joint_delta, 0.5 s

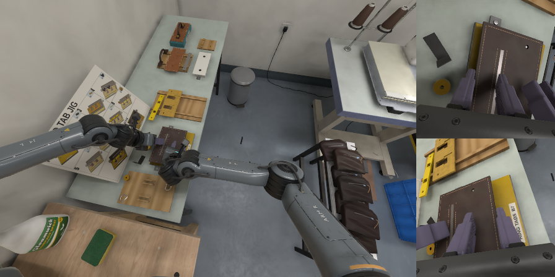R joints 52 0 -88 87 -34 -81 -40, 479 146 877, 73 8 -68, -16 -95 -28, 35. L joints 83 60 -110 107 -41 -9 -55, 497 248 876, 29 -32 -90, -15 -95 28, 35. Torso joints 440. Base. Camera 220 2 1550, 41 2 -91, 4 -100 0

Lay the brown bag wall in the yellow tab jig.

R508499483494512514508499 L490496499494513502495499 B500500500
